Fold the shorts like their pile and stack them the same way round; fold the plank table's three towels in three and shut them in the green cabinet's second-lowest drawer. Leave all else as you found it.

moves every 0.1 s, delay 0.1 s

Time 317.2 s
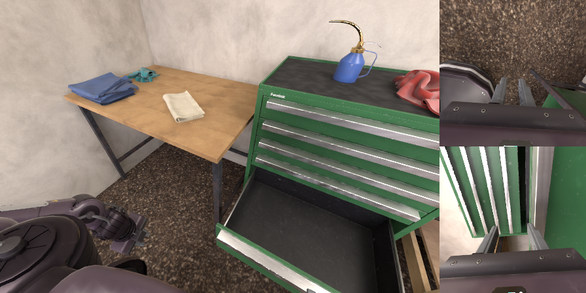C541 R559651271539498592501600501055e579615166 L429669311509598517528481594022e378552264 E529541

R501479499e500480500 L500479500e500480499
R501480499e500480500 L500480500e500480500
R500480500e500480500 L500480499e500479500
R500481500e499481500 L501481499e500480501
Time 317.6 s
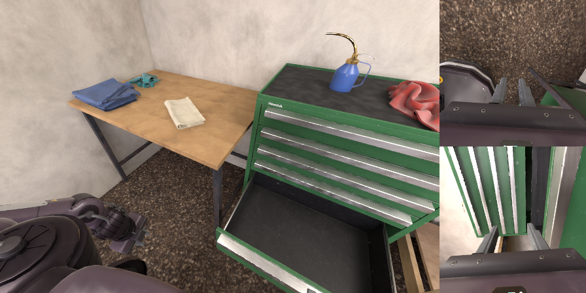C541 R559651271539498592501600501055e579614166 L430669311509598517528481594022e378552263 E529541

R500480499e500480500 L501480500e500480500
R500480499e500480500 L500480500e500480500
R501481499e500480500 L500480499e500480500
R501480499e500480500 L500479499e500479499
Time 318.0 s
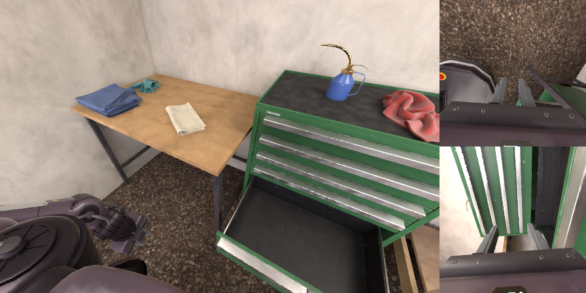C541 R559651271539498592501600501055e579614166 L429669311509598517528481594022e378552263 E529541

R501479499e500480500 L501479500e500479500
R500480500e500480500 L501480500e500480500
R500479500e500480500 L500479499e500479499
R501479499e500480500 L500479499e500479499
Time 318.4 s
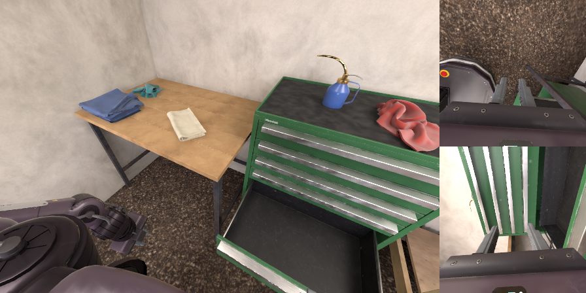C541 R559651271539498592501600501055e579615166 L430669311509598517528481594022e378552263 E529541

R501480499e500480500 L501480499e500480500
R500481499e500480500 L501480500e500480500
R500481499e499480500 L500480500e500480500
R501479499e500480500 L500479500e500479500
